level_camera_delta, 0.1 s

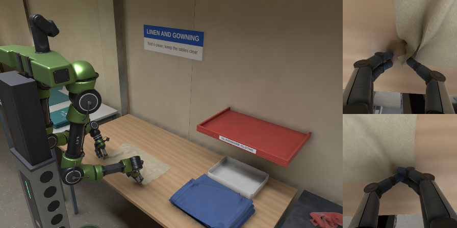R -196 1079 1284, 22 94 26, 75 0 -66, 0, tips 0 0 139, 12 1 143, -12 6 145. L -491 1088 1558, 3 100 3, 76 0 -65, 28, tips 0 23 145, 12 -22 146, -12 -22 146. Base. Camera 1107, 1 43 90, 100 -1 0

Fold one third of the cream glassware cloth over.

R500500500500500500501t500513492i500488493m500483491 L500502500500500500501t500500500i500500500m500500500 B500500500
